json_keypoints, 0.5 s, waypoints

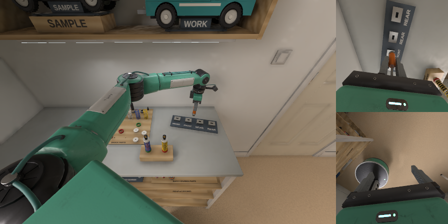R 414 -429 144, 0 0 -100, 0 -100 0, 110. L 753 210 145, -1 0 -100, -95 -31 1, 19. Base. Head 31 41. Camera 128 41 660, 64 38 -66, 51 -86 0
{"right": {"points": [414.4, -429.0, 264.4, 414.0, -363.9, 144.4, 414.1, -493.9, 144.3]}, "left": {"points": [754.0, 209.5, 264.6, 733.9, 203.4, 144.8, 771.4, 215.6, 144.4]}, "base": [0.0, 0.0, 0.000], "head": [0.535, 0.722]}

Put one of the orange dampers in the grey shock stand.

{"right": {"points": [413.9, -429.2, 264.4, 413.7, -364.1, 144.4, 413.8, -494.1, 144.3]}, "left": {"points": [768.4, 162.1, 236.7, 759.0, 157.3, 116.8, 776.7, 166.6, 116.7]}, "base": [0.0, -0.1, 0.000], "head": [0.532, 0.723]}
